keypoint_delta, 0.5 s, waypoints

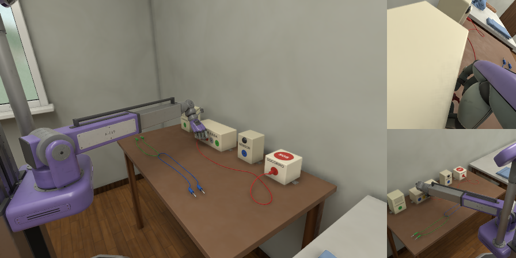R 33 513 1199, 11 99 7, 45 1 -89, 6, tips 17 29 104, 18 66 105, 7 34 80, -9 31 76, -18 31 67. Base. Camera 549, -2 34 94, 100 5 0

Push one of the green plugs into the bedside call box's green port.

R441471504492499501498499516t500500500i500500500m500502505r500500501l500501504 B500500500
